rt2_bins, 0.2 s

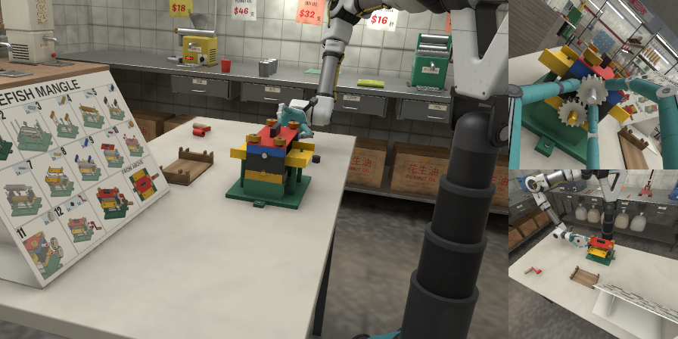R 367 -277 112, 56 83 0, 82 -55 17, 34, tips 0 -26 199, 21 11 199, -18 10 199. Base. Camera 823 756 413, -33 -88 -34, -94 33 6

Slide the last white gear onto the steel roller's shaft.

0 128 128 128 128 128 128 227 128 128 128 128 128 128 128 128 128 128 128 128
